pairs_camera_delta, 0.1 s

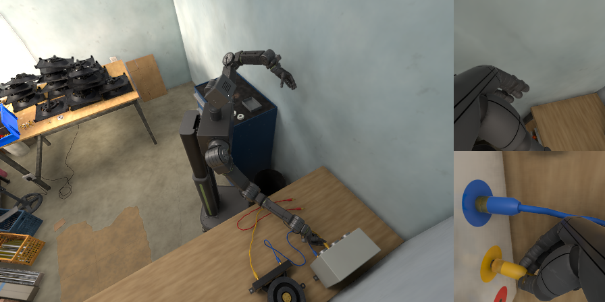R 518 495 1151, 96 25 -14, -7 69 72, 4, tips 7 28 104, 15 47 105, 5 43 105, -8 34 50, -18 33 46. L 351 -369 1224, 17 98 -13, -89 9 -44, 81, tips 13 10 103, 18 -89 104, 3 -89 105, -11 -90 102, -24 -88 86. Base. Camera 1296, -8 -63 -77

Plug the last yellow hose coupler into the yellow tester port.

R: position x=+2 y=+7 z=-5 rotation rx=-0.1 ry=+0.3 rz=+0.2 grip=-4 thumb thumb_x=+9 thumb_y=+31 thumb_z=-15 index index_x=+1 index_y=-15 index_z=-7 middle middle_x=-1 middle_y=-15 middle_z=-10 ring ring_x=+0 ring_y=+1 ring_z=-2 little little_x=+0 little_y=+1 little_z=-2 | L: position x=+1 y=+2 z=-1 rotation rx=+0.1 ry=+0.0 rz=+0.0 | base forward=+0 left=+0 turn_left=+0.0
